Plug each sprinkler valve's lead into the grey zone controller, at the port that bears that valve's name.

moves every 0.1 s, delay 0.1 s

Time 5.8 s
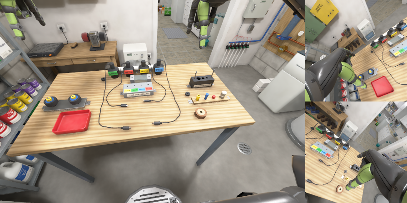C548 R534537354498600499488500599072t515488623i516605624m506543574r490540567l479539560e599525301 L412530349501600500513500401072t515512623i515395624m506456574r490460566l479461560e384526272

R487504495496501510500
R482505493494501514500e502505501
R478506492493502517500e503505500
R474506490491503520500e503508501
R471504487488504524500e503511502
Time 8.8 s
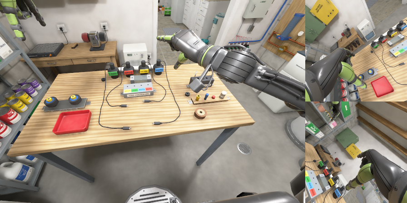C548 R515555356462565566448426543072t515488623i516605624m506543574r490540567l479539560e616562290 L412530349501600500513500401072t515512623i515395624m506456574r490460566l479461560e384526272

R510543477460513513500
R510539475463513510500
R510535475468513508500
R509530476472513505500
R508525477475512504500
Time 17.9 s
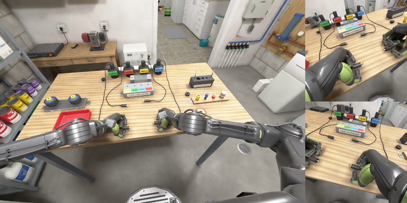C548 R506628330453588499498500600015t517526606i517568608m506543574r490540566l478539560e605590290 L468628322547588501501500400014t517474606i517432607m506457574r490460566l479461560e378578263

Ri501495500 Li500504500
Ri501495500 Lt500498500i500504501
Ri501495500 Li500504501
Rt499498500i500495500 Lt500503500i501505500
R501501499t499497500i500495500 Lt500504500i501505500
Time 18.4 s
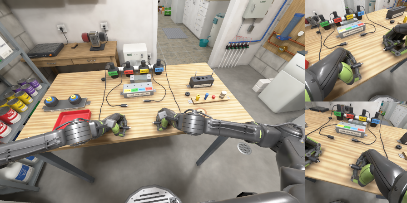C548 R506628330453588499498500600006t518531606i518560608m506543574r490540566l478539560e605590290 L468628322547588501501500400006t518469606i518439608m506457574r490460566l479461560e378578263

Ri500495500 Li501505500
Ri501495500 Li500505500
Rt501504499i501496498l501500499 Li500505500
Rt502515494i503488492m500500497r500500498l501501498 Li500501500
Rt503525487i505480484r500500497l501500497 Lt501489496i502509494m500500499r500500499l500500499
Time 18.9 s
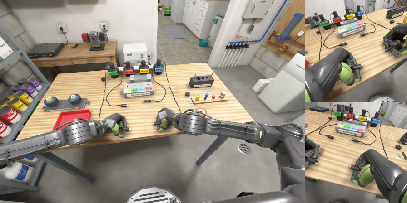C548 R506628330453588499498500600005t518530606i519555608m506543574r490540566l479539559e605590290 L468628322547588501501500400007t518473606i519445609m506457574r490460566l479461560e378578263

Rt503527484i506477482m500500497r500500497 Lt502478490i504517486m500500497r500500497l501500497
Rm500500497r500500497l501500497 Lt503472485i505523481
Rm500500497r500500497 Lm500500497r500500497
Ri506476482m500500497r500500497l500500498 Lt503474483i506524481m500500497r500500497l501500497
Rm500500497r500500497l500500498 Lm500500497
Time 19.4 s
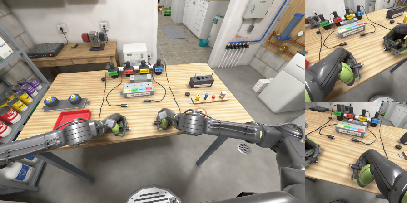C548 R506628330453588499498500600001t518534606i519556607m506544569r490540561l479539555e605590290 L468627322547588501501500400002t518468607i519445608m507457571r490460562l479461557e378578263

Li506525480m500500497r500500497
Rm500500497r500501497l500501498 Lm500500497r500500497l500500498
hold
R500499500500499499500m500500497l500501498 L500498500500501501500m500500497r500499498l500499498
R502493500503497498500 L501490501502502503500
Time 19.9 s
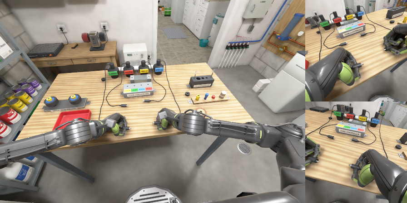C547 R506628330453588499498500600001t518534606i519556608m506544565r490541558l479540553e605590290 L468627322547588501501500400001t518467607i519444609m507457566r491460558l479461553e378578263

R504485502506495496500t503523484i506477482m500501498r500501499l500501499 L502481501505504506500
R505477504509492494500t502519488i505479486m500501498r500501498l500501499 L502474503508506510500m500499498r499499499l500499499e502485512
R505473507512490493500t501514491i504483489m500501498l500501498 L503470506509508512500
R505474511513489492500t500510494i503486492m500501498r499501498 L503470510509509513500
R505475513513488492500m500501500 L503472512510509514500i507526479r500499499l500499499
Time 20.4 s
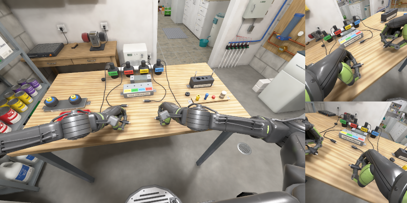C548 R509618333462592507484486598002t518534606i518557609m506545562r490542556l478542550e607585291 L468616325533594507489511401002t518466607i518444609m507456563r490459557l479459552e378572268

R504477515512488492500r499502500 L504475514510509514500
R503479517513489492500 L504476515510509513500
R502480519513489492500 L503478516510509513500
R501481519513489492500t501512493i503485490l500500501 L503479517510508513500
R501482520513489492500t501511494i503486491 L503481518510508513500
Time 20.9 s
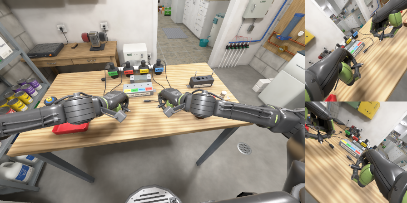C548 R511607343474594522460468586003t518533606i518557609m506546562r489543555l478542550e608576294 L469604334511597522468524408002t518466607i518444609m507456563r490458556l478458551e383564277

R501484520513489492500t501514492i504483489e501485504 L504483518510509513500e508484514
R501486520513489492500t501511494i503486491 L503485519510509513500
R501488519513489492500i503486491 L503487519510509513500
R500489519513489492500t501514492i504484489 L503489519510509513500
R500490519513489492500t501516490i504481487 L503490520511508513500
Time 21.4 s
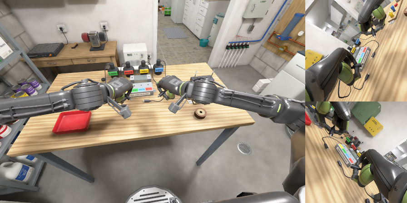C548 R512599355482590540438458566003t518533607i518557609m506546562r489544556l477542550e609570296 L470596345492592539447529420002t518466607i518444609m507456563r490458556l478458551e388557283

R499492518512488492500t502519488i505479485 L503492520510508513500
R499494517512488492500t501516490i504481487 L503493521510509513500
R499494517513489493500t502519489i505479485 L503495521510509513500
R499494517513489492500t502521487i505478483 L503497521510509513500
R499495518513489492500t502519489i505479485 L502498521511509513500e508496506
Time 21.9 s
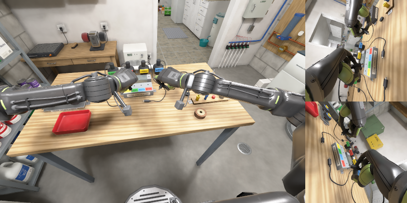C548 R512595366484581556420456540002t518533606i518556608m506546562r489544556l477542550e608566297 L472592358479579558428527436002t518466607i518444609m507456563r490458556l478458551e393553288

R499496518513489492500t501515491i504483488r500500499 L502499521511509513500e508495506
R499497517513488492500t501512493i503485490 L502501522510509513500
R499497516513488492500t501511494i503486491 L502502523510509513500
R499498516513489492500 L501505524510509513500
R499498517513489492500 L500508525510509513500
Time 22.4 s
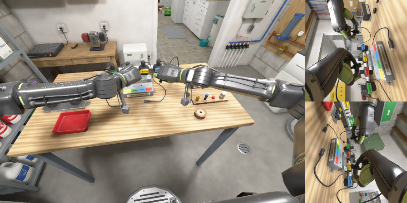C548 R512594377482568571407464512003t518533606i519557608m506546562r489543555l477542550e606560300 L473593372472560575413517454002t518466607i518444609m507456563r490458556l478458551e397552292

R498498517512489492500r500500501 L499512527510508512500
R499499517512489492500 L499517527509508511500
R499499517513489492500 L498520523507506509500
R499499516513489492500 L497519517504504505500
R499499516512489491500 L497514510502502502500
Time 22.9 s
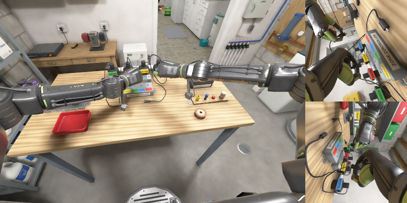C548 R511593387476553581403479485003t518533607i519556608m506546562r490543556l477542551e600547305 L472601386473542587405504468002t518466607i518444609m507456563r490458556l478458551e403558295

R499500516512489492500 L498508505t502477483i506526478m500499500r500499500
R499500513510491493500 L499504501
R500500509507493495500
R500498504504496497500
R499499500502499499500
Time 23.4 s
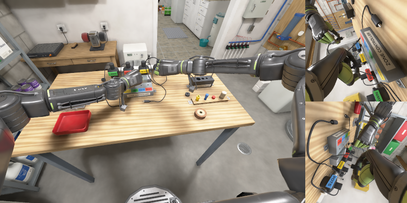C548 R511593395467541585406496466003t518533607i519556608m506546562r490543556l477542551e592540310 L472605389473541587405504469002t518467607i519444609m507455563r490457556l478458551e404562295

hold
hold
hold
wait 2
L500502499
L500505499
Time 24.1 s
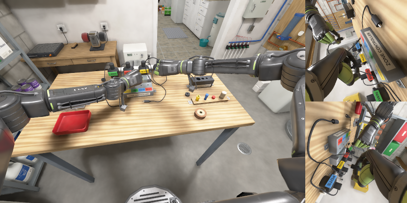C548 R511593395467541585406496466003t518533607i519556608m506546562r490543556l477542551e591540310 L472605389473541587405504469002t518467607i519444609m507455563r490457556l478458551e404562295

L500507499500500499500
L499508500499500498500
L499507500
L500506499500500499500
L500504498
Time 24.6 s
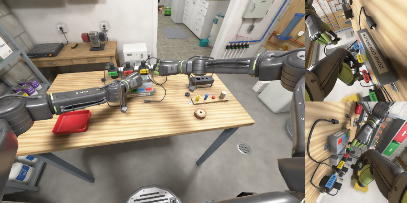C548 R511593395467541585406496466003t518533607i519556608m506546562r490543556l477542551e591540310 L472609389474542587405505469002t518467607i519444609m507455563r490457556l478458551e405565295

L500503499
L499503499500500499500
L499504499500500498500e501505500
L498504499501500496500e499510498
L498505498502500494500e498517495
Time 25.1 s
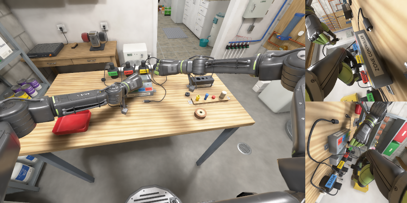C548 R511593395467541585406496466003t518533607i519556608m506546562r490543556l477542551e591540310 L472611389475542587405508469002t518466607i519444609m507455563r490457556l478458551e405568295

L498507498502500493500
L498509499502500493500
L499510499502500493500
L499512499502500493500
L499513499502500493500
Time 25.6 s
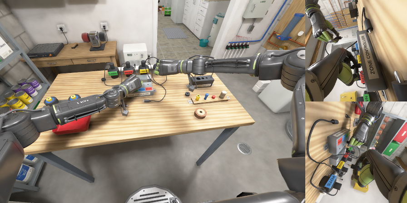C548 R511592395467541585406496466003t518533607i519556608m506546562r490543556l477542551e591540311 L471613389481541589407521470002t515466607i519444609m507455563r490457556l478458551e403577292

L498514499502500494500
L498511500
L499510499
L499506499498500504500
L499502499496500508500
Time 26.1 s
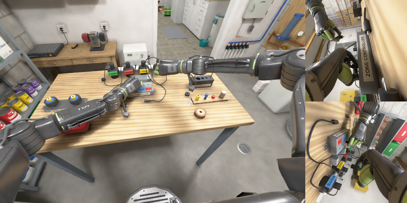C547 R510592395467541585406496466003t518533607i519556608m506546562r490543556l477542551e591540311 L471614390483540590408528471001t513465606i519443608m507455563r490457556l478458551e404584289

L499499500496500510500t508476483i506528479
L499497499497500509500
L499497499
hold
hold
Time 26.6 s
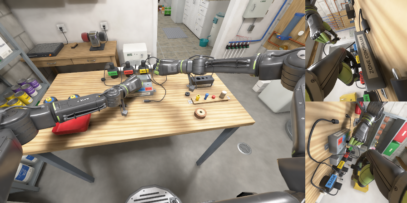C548 R511592395467541585406496466003t518533607i519556608m506546562r490543556l477542551e591540310 L471613389479542588406515470002t515466607i519443608m507455563r490457556l478458551e404574292

Rt501510495i503485490
hold
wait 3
Lt503486492i503516491
L499498499t499500500i500501500
Lt500502500i500498500
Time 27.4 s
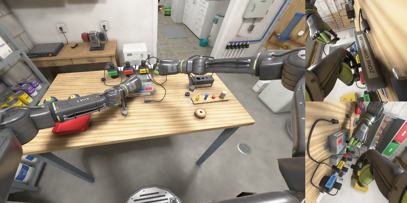C548 R511592395467541585406496466003t518533607i519556608m506546562r490543556l477542551e591540310 L471613389479542588406515470002t516466607i519443608m507455563r490457556l478458551e404574292

Lt500504499i500496499
Lt500509499i499489499m500501503r500501502l500501501
Lt500510500i498488499m500501506r500501504l501503503
L500499498500500501500t501504499i499492499l501502505
Lt501500500i499498500m500500506r500501506
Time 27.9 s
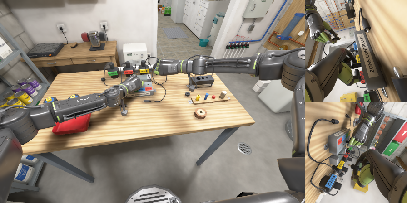C548 R511592395467541585406496466003t518533607i519556608m506546562r490543556l477542551e591540310 L471613389478542588406514470016t516475607i518433608m507456566r490458558l478460552e404574292

L501499498500500500500i500502500m500500505l500500502
Lt501499500m500501505r500501505l500500502
L501498493499500499500r500500502
L503496483498500499500r500500502l500500502
L505493473496501500500l500500502e491487498
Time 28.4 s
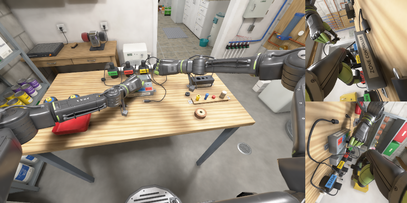C548 R511592395467541585406496466003t518533607i519556608m506546562r490543556l477542551e591540310 L472613388478542588406514470015t517475607i517432608m507457574r490459565l479461557e403573292

L507488465494503500500e487478497
R495496496500498500500 L504480464494505500500l500500502e483473494
R487491490500494500500 L495473469495507501500e479466490
R477486485500490500500 L483469481497509502500e476464485
R468484482500486500500 L471469495500510502500e476465482
